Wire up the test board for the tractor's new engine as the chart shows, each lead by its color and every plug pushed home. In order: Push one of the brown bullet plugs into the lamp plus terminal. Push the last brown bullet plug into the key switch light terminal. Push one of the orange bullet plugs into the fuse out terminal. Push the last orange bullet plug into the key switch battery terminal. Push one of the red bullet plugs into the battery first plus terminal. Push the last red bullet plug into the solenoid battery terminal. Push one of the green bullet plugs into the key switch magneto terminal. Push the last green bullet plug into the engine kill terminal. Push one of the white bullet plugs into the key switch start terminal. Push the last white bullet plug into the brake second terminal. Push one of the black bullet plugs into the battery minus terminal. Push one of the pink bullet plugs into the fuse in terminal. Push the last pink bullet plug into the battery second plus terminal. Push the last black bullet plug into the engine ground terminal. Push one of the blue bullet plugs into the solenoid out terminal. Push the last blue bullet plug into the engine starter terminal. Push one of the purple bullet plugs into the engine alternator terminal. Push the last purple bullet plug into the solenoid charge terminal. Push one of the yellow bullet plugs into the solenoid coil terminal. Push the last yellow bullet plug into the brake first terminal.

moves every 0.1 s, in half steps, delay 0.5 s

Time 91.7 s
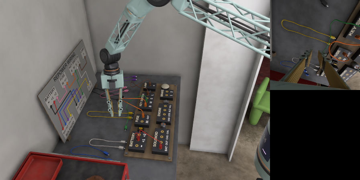C538 R459739502500596473600500501029e523566486

R526508481500500500500
R537512471500502500500
R544518466498504500500
R542528467498504500500
R533536474498504498500
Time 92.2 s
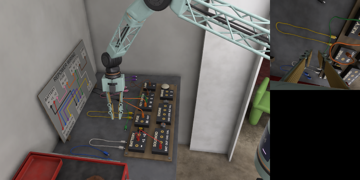C538 R459743502499596473600500496029e523569487

R518536484
R507528495
R502514500498500500500
hold
hold
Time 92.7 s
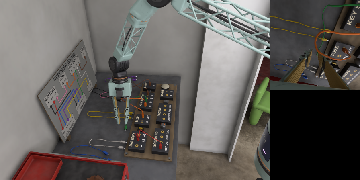C538 R469748494497596472600501493029e524565486

R500502500500500500471
hold
hold
hold
hold
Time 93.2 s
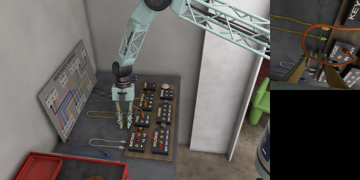C538 R472753492497596471600500492029e523569487

hold
hold
hold
R489476505
R474448515
